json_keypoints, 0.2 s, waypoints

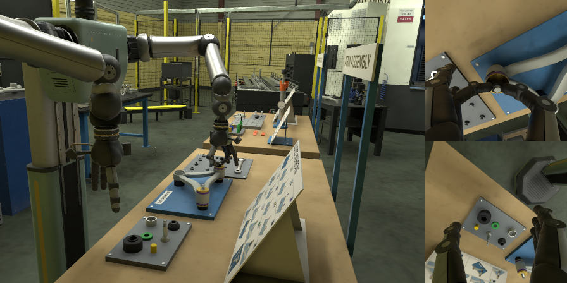R 374 -371 149, -1 0 -100, -71 71 1, 126, tips 0 -75 145, 23 74 147, 0 74 147, -23 74 147. L 513 180 77, 1 -2 -100, -45 -89 2, 14, tips 0 19 129, 23 -78 145, 0 -13 130, -23 -78 145. Base. Camera 857 -1073 499, -28 93 -24, 96 29 3
{"right": {"points": [375.0, -371.7, 268.6, 425.7, -422.9, 148.0, 322.5, -319.6, 149.2], "thumb": [0.0, -75.3, 145.1], "index": [23.0, 73.7, 146.7], "middle": [0.0, 73.7, 146.7], "ring": [-23.0, 73.7, 146.7]}, "left": {"points": [512.2, 183.3, 197.1, 505.2, 165.0, 77.5, 520.7, 195.6, 76.8], "thumb": [0.0, 18.5, 128.9], "index": [23.0, -78.1, 144.9], "middle": [0.0, -13.4, 130.1], "ring": [-23.0, -77.6, 144.7]}, "base": [0.0, 0.0, 0.000]}

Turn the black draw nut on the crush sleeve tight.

{"right": {"points": [375.0, -371.5, 268.5, 425.8, -422.9, 148.0, 322.5, -319.5, 149.0], "index": [23.0, 73.6, 146.8], "middle": [0.0, 73.6, 146.8], "ring": [-23.0, 73.6, 146.8]}, "left": {"points": [512.1, 183.5, 197.5, 506.7, 172.8, 77.7, 518.9, 188.9, 77.4], "thumb": [0.0, 12.4, 125.7], "index": [23.0, -77.7, 145.0], "middle": [0.0, -3.9, 124.8], "ring": [-23.0, -78.2, 144.6]}, "base": [-0.1, 0.2, 0.000]}
